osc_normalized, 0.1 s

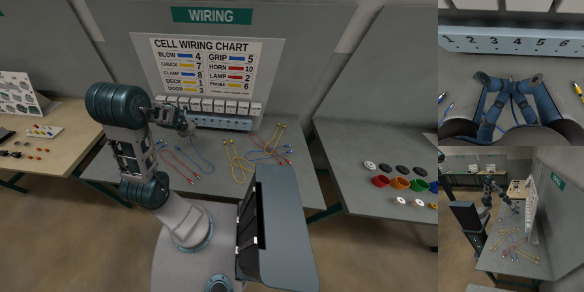R 193 -506 107, 2 -60 -80, -73 54 -43, 8, tips 0 -11 152, 5 0 150, 0 16 154, -15 0 154. Base. Head -83 52. Camera -51 88 736, 7 -62 -78, -99 -12 0

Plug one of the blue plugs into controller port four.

[-0.004, -0.035, -0.033, -0.006, -0.006, -0.030, 1.00, 0.000, 0.000, 0.000, 0.000, 0.000, 0.000, 0.000, 0.000, 0.000, 0.000, 0.000, 0.000, 0.000, 0.000, 0.000, 0.000, 0.000]
